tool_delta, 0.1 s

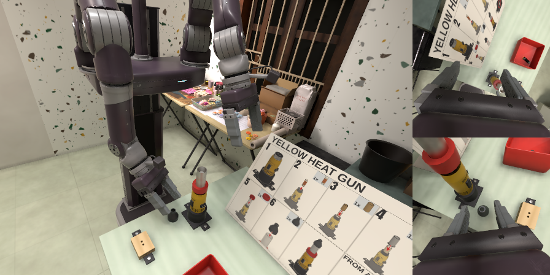R -57 497 422, 63 73 -25, -36 0 -93, 57. L 136 259 463, 34 91 -24, -65 5 -76, 94. Base. Camera 1363, 5 52 85, 99 -10 0

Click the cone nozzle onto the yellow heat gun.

R500500500 L528456503503516493500 B500500500
